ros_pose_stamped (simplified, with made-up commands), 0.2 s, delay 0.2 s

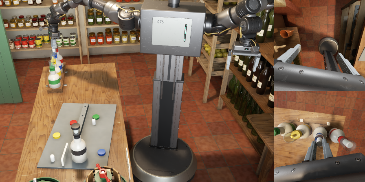R -164 -851 247, 9 -12 -99, -81 -59 0, 19. L 430 343 504, 0 0 -100, 0 -100 0, 110. Base. Camera 1719 37 1187, -82 -12 -55, -15 99 1
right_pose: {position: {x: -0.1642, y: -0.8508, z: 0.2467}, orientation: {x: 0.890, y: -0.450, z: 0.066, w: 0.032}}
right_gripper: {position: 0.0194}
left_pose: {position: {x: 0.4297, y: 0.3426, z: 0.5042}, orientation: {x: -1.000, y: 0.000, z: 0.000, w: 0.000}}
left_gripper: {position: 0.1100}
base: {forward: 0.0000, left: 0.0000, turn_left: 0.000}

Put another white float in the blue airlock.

right_pose: {position: {x: -0.1641, y: -0.8505, z: 0.2417}, orientation: {x: 0.890, y: -0.450, z: 0.066, w: 0.032}}
right_gripper: {position: 0.0136}
left_pose: {position: {x: 0.4299, y: 0.3432, z: 0.5038}, orientation: {x: -1.000, y: 0.000, z: 0.000, w: 0.000}}
